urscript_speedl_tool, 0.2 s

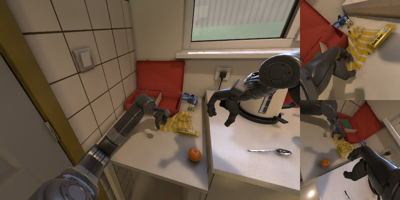R 224 287 340, 0 100 0, -35 0 94, 46, tips 15 17 124, 24 77 125, 6 78 125, -10 40 66, -21 39 60. L 28 475 531, -1 100 0, -59 -1 -81, 35, tips 15 -22 124, 24 -72 126, 6 -71 125, -10 -40 66, -22 -39 60. Base. Head 44 26. Camera 1338, -4 50 86, 100 7 0

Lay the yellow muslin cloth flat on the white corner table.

speedl(in_tool([0.000, 0.000, 0.000, 0.00, 0.00, 0.00]), a=5) # right
rq_move(134) # right
set_thumb([0.000, 0.000, 0.000]) # right
set_index([0.000, 0.000, 0.000]) # right
set_middle([0.000, 0.000, 0.000]) # right
set_ring([0.000, 0.000, 0.000]) # right
set_little([0.000, 0.000, 0.000]) # right
speedl(in_tool([-0.005, -0.021, 0.000, 0.02, 0.04, 0.10]), a=5) # left
rq_move(160) # left
set_thumb([0.000, 0.000, 0.000]) # left
set_index([0.000, 0.000, 0.000]) # left
set_middle([0.000, 0.000, 0.000]) # left
set_ring([0.000, 0.000, 0.000]) # left
set_little([0.000, 0.000, 0.000]) # left
set_base([0.000, 0.000, 0.00])
set_head([0.00, 0.00])
